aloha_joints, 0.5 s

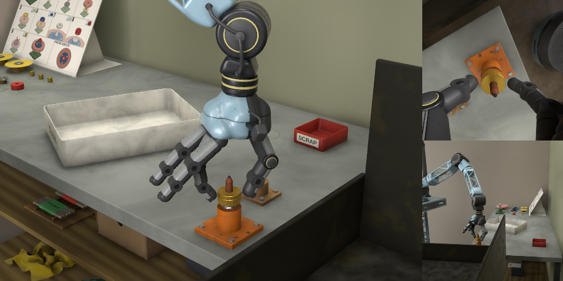R joints -13 57 -39 87 39 55 153, 779 -152 89, -8 1 -100, -98 20 8, 48, tips 0 -36 176, 30 124 157, 0 35 178, -30 124 157. Torso joints 593. Camera 278 -994 603, 44 80 -40, 87 -49 -1
[-0.220, 0.993, -0.675, 1.517, 0.686, 0.967, 2.668, 0.32, 0.000, -0.036, 0.176, 0.030, 0.124, 0.157, 0.000, 0.035, 0.178, -0.030, 0.124, 0.157, 0.593]

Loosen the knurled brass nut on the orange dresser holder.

[-0.218, 0.992, -0.672, 1.518, 0.683, 0.965, 2.657, 0.25, 0.000, -0.031, 0.176, 0.030, 0.124, 0.158, 0.000, 0.030, 0.178, -0.030, 0.124, 0.157, 0.593]
